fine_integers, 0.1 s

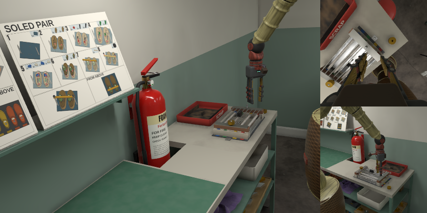R 387 -359 117, 1 1 -100, -87 -50 -1, 45. Base. Camera 462 1263 645, 25 -91 -32, -97 -23 -9
38745,-35870,11661,-27114,15684,-54,4531,0,0,0

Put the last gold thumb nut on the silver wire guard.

35866,-41151,9987,-29186,11672,19,4532,19,15,1
